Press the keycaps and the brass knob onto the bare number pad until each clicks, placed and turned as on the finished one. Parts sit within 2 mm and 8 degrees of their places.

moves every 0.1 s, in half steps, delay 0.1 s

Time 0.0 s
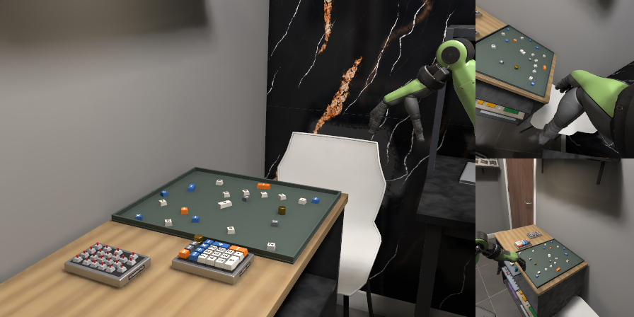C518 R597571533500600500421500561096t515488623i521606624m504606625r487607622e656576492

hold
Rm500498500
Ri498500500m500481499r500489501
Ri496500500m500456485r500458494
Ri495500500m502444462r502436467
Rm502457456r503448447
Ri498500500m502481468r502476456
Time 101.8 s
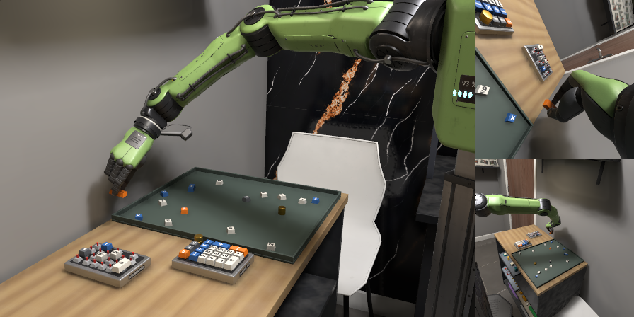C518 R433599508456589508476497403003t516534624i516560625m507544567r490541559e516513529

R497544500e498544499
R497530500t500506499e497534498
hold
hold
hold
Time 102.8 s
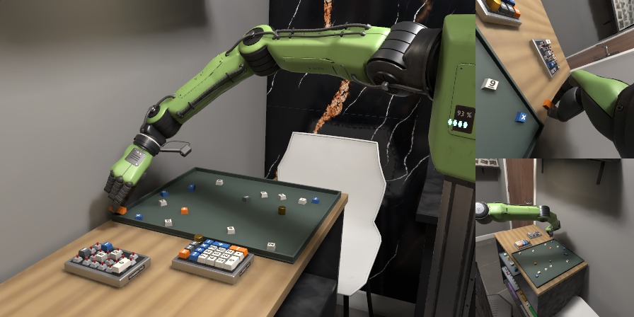C518 R432608507455589508476496403003t516534625i516560625m507544567r490541559e515522529

R486490428502512520500
R490482419502514520500
R501478417502512517500
R520482416500510510500
R537488414497510500500
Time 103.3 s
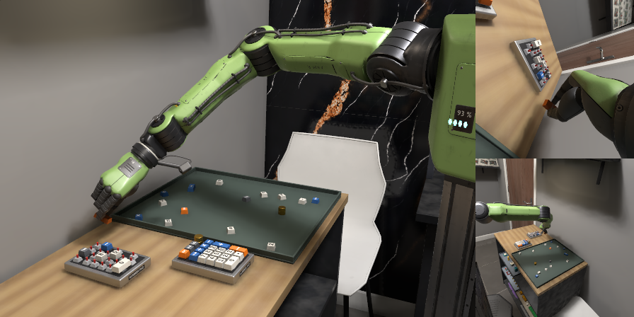C518 R430605488443581515467494406003t516534625i516560625m507544567r490541559e516522529

R550492417493506489500t499506498
R553494422489502481500
R545496436486500476500
R534500450485500470500
R529510469486500469500
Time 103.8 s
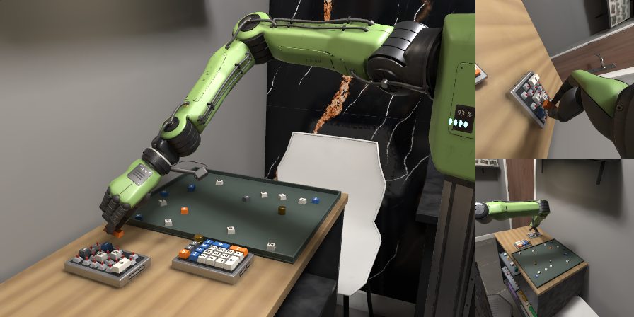C518 R442603468452587512461491408003t515534624i516560625m507544567r490541559e511514524

R528518487486500469500
R526518500490500474500
R520516503495500481500
R512514501505504491500
R504514498513508500500
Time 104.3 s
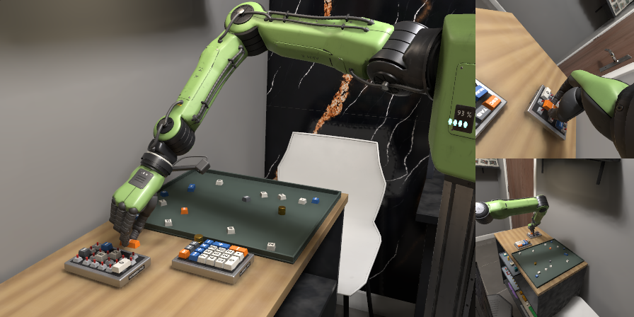C518 R449607464475597503459492409003t514534624i516560625m507544567r490541559e507510519

R501508496512508501500
hold
hold
Rt502506498
hold
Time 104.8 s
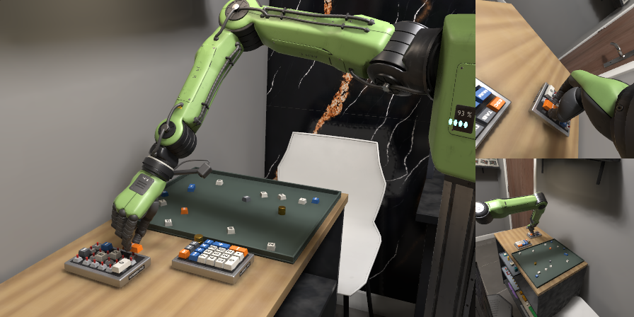C518 R450608463476597510454498411003t514534624i516560625m507544567r490541559e504507515

R500500500499504502500
R502500501498506503500
R502500501498504503500
hold
hold
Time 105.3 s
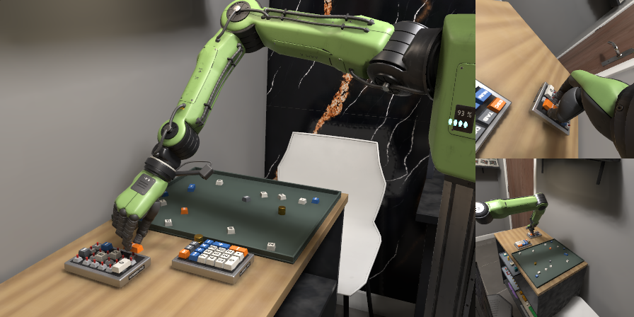C518 R450609464475596510452496412003t516534624i516560625m507544567r490541559e505508517

hold
R501504498
R501510498e500512500
R500514500e500514500
R498510499e500510500
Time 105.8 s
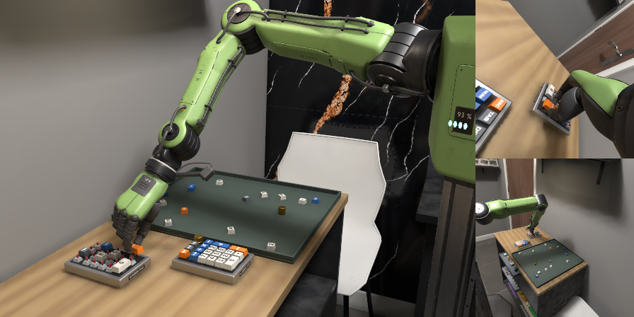C518 R450610464474596510452496412003t516534624i516560625m507544567r490541559e505509517

hold
hold
hold
hold
Rt500506499i501496499
Rt500502500i500498500
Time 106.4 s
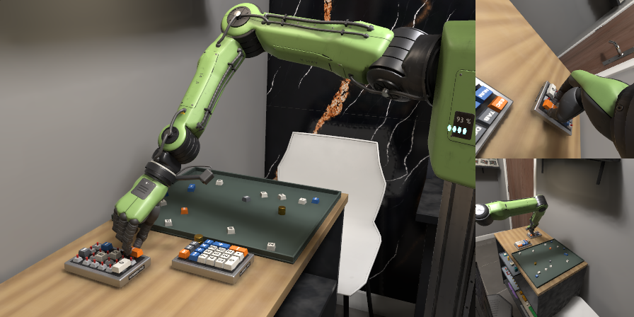C518 R450611464474596510452496412003t516534624i516560625m507544567r490541559e505511517

Rt500499500i500501500
Rt500498500i499501500
Rt500497500i499503500
Ri500502500
Rt500498500m500500501r500500501
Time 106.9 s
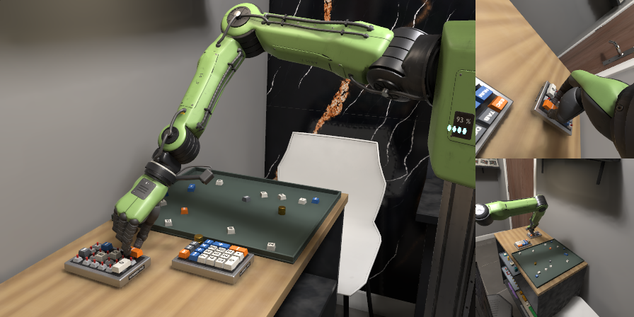C518 R450611464474596510452496412006t515532624i515562626m507544567r490541559e505511517

Rt500498500i500501500m500499503r500499504
Rm500498504r500499505
Ri500501500m499498504r500499505
Ri500501500m499499503
Rr500500502
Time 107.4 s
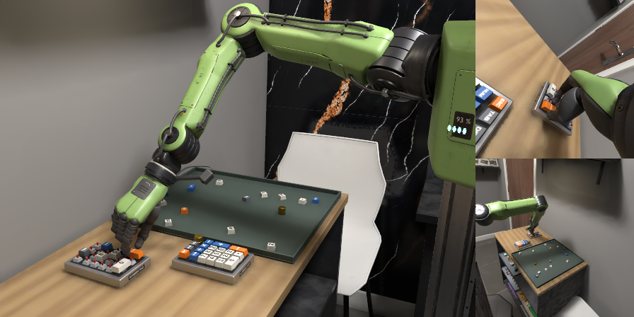C518 R450611464474596510452496412009t515529624i515564626m507542570r490540564e505511517

Rm500501502
hold
hold
Rm500501501
Rm500501501
Rm500501501
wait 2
R500496500
R500488500e500488500
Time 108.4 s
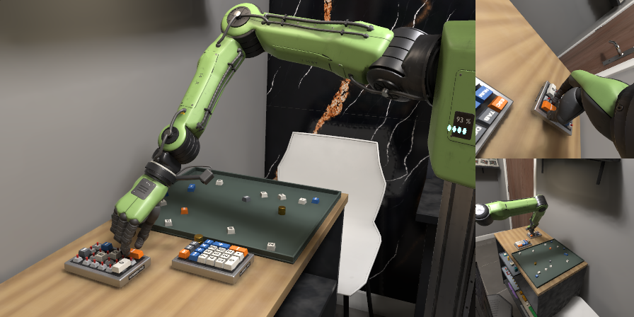C518 R450611464474596510452496412010t515529624i516565626m506544574r490540566e505511517

R500486500e500486500
Re500492500
R502498501
hold
hold
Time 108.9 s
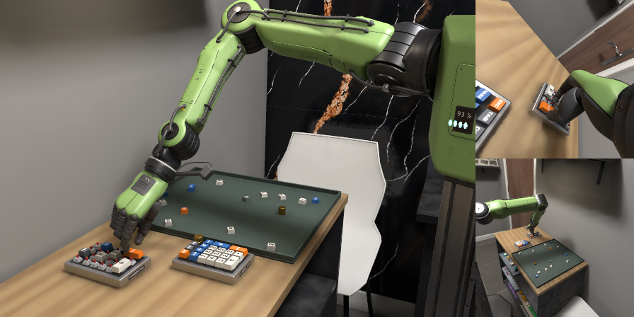C518 R450609464474596510452496412010t515529624i516565626m506544574r490540566e505509517

hold
R498500499499498494500
R496500502499494489500
R496500505498492486500
R498500506497492485500
R498498506497492485500
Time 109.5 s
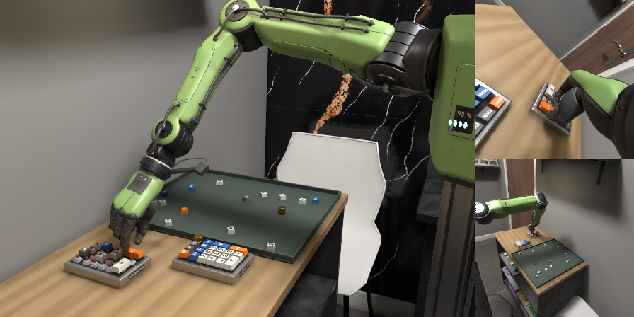C518 R450609464480598508455498411010t515529624i516565626m506544574r490540566e504507515

R498496506500492484500
R499496507502492481500
R501496508505490481500
R503498510508490481500
R503500510508492483500
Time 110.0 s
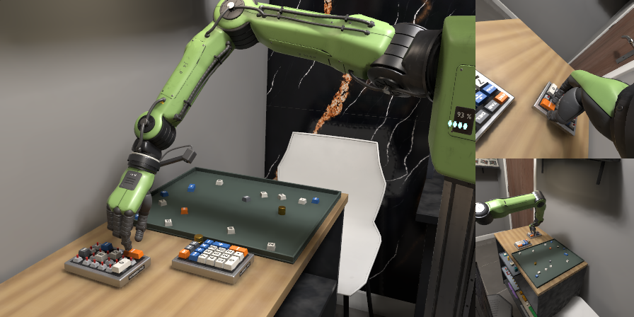C518 R450608466496600507463505407010t515529624i516565626m506544574r490540566e501505509

R501500506506494489500
R500500503
R500500500500500500500
hold
hold
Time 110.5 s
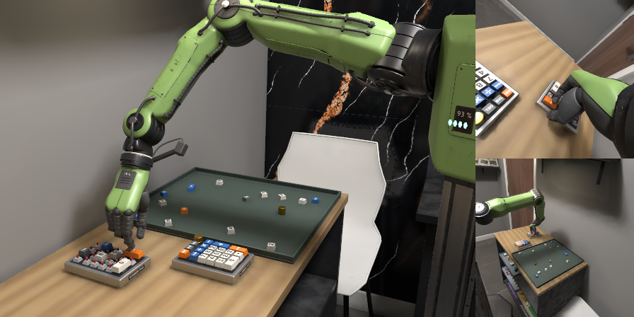C518 R451608468503599511467512406010t515529624i516565626m506544574r490540566e499504505

hold
R500506500e500508500
R500514500e500516500
R500516500e500518500
R502514501i499501500
hold
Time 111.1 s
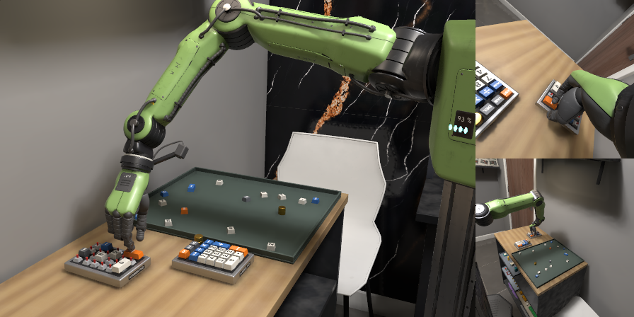C518 R450609467503599511467511406009t515529624i516563625m506544574r490540566e499506505

Ri499503501
hold
Ri499504501
R502508504
R502500504i499505501e498494499
R502484504e498478499
R500464503i499504501e498462499
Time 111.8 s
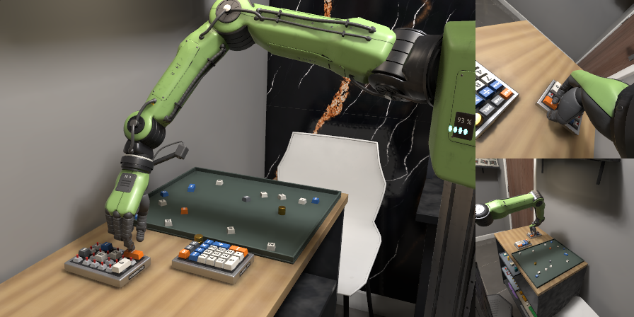C518 R451609467503599510467511406010t515529624i515564625m506544574r490540566e499506505

R503446500i500499500e500454500
R503440500e500452500
R502444501e500454500
R502450501i500499500e500454500
R502452501e500454500
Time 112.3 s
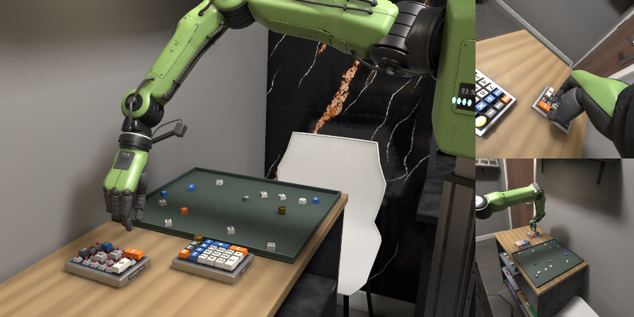C518 R450597468504599510468510406011t515529624i515565626m506544574r490540566e499494505

R503456500e498456499
R504466501e498460499
R503482500
hold
R500502500
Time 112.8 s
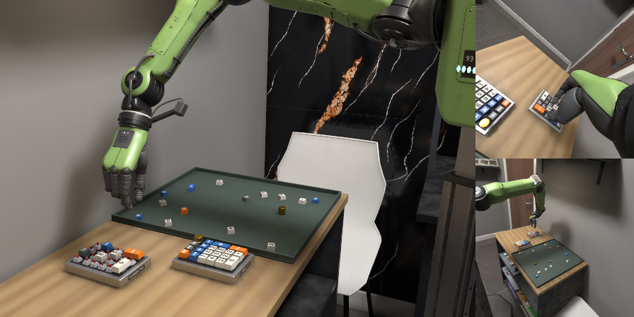C518 R451588468503599511467511406010t515529624i515565626m506544574r490540566e499484505

hold
hold
R497508520500504503500t500498500i500501500
R491518547502508504500
R489528573501510506500
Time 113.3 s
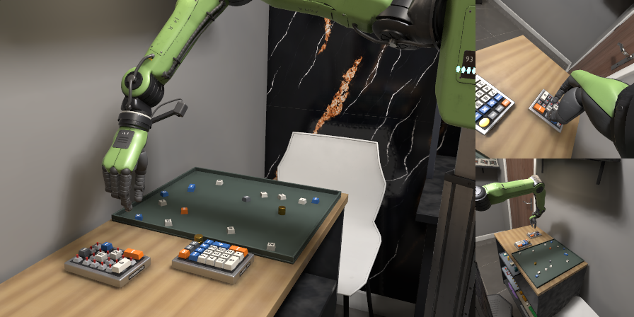C518 R450589469503599511466511406011t515529624i515565626m506544574r490540566e499485506

R488534590502512507500
R489534598504514508500
R491530599505516509500
R493528599505516509500
R498528600505516509500
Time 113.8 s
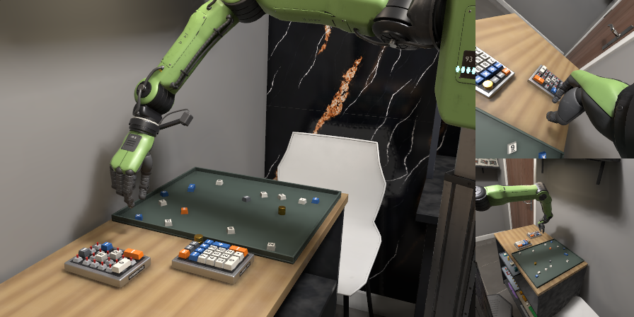C518 R447597492498599513455510411013t515527624i515566626m506544574r490540566e505493517

R502526601505516509500
R504524602506516512500
R505522601507516511500
R508518600507518511500
R509514601507518511500
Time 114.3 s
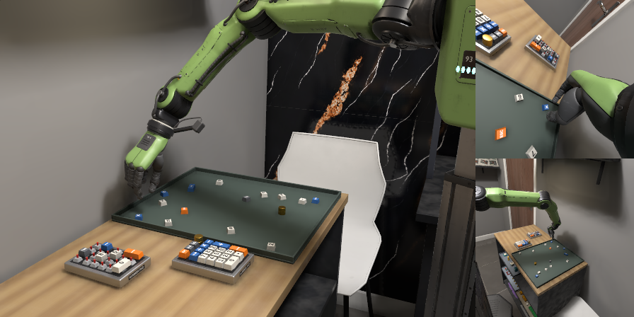C518 R447603520491598518441509420013t515527624i515566626m506544574r490540566e514502528

R511514603509516512500
R515516601510518513500
R517522595510520513500
R516524574507518513500
R514524547504516511500
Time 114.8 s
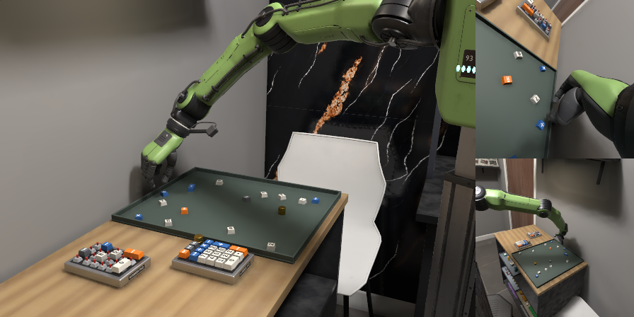C518 R451608547484595527428508431013t515527624i515566626m506544574r490540566e525511536

R507520521504510508500
R501516506504504508500
hold
R501502498
hold
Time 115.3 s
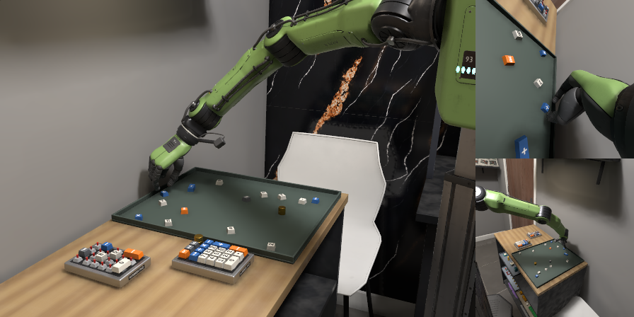C518 R452613553479593531422504437013t515527624i515566626m506544574r490540566e530518538

hold
R503504500500500503500
R503512500501500506500
R503516500502500507500
R500516500502500507500
R500514500503500505500
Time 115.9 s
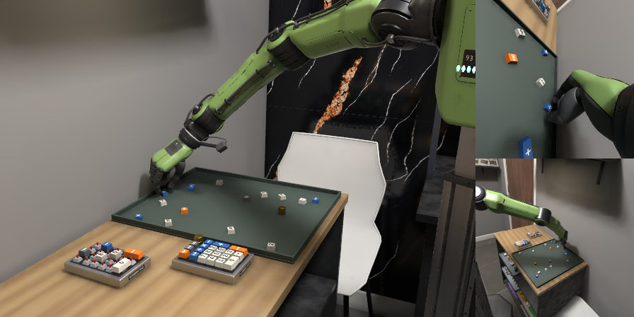C518 R453615553476592532422502437013t515527624i515566626m506544574r490540566e532521538

R500510500502502504500
R501504498
hold
hold
Rt500506500i500494500
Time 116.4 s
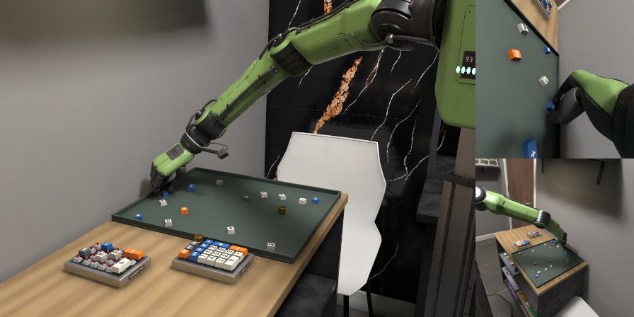C518 R453617553474591533422500438013t515527624i515566626m506544574r490540566e534524539

hold
Ri501494500
Rt500505500i501493500
Rt500500499i501493500
R500500500t500503499i500495498
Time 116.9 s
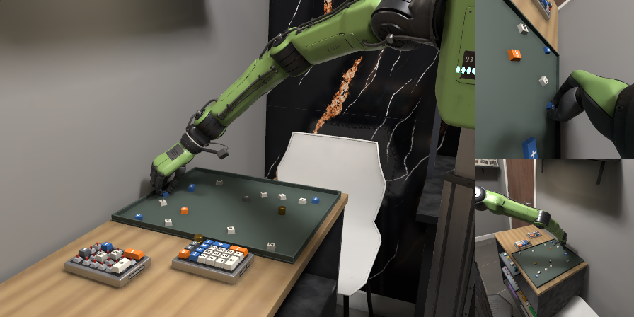C518 R452617553474591533422500438004t515533625i516560627m506544574r490540566e534524538

Rt501506498i501493497m500500497r500500498
Ri501496498r500500497
Rt501506499i501497499m500500497
Rm500500497r500500497
Rm500500497r500501498
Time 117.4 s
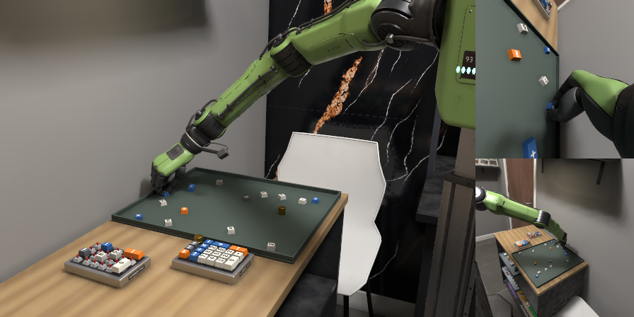C518 R452617553474591533422500438004t515533624i516559626m506544571r490540563e534524538

Rr500501498
hold
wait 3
R500492500500498497500
R500484500498498493500
R497476500497498490500
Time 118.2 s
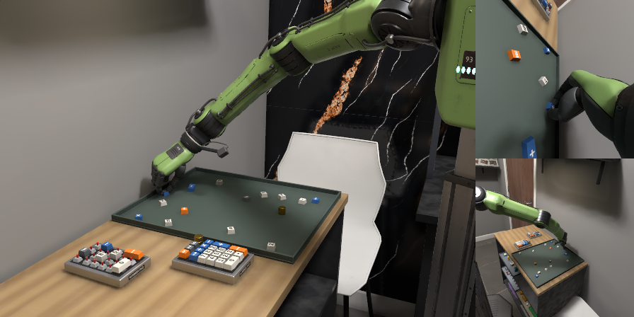C518 R452616553475591533422501437004t515533625i516559626m506544569r490541561e534523539

R498474496496496489500
R490470480495490491500
R481466460492482491500
R471462437491480495500
R465462422491480498500
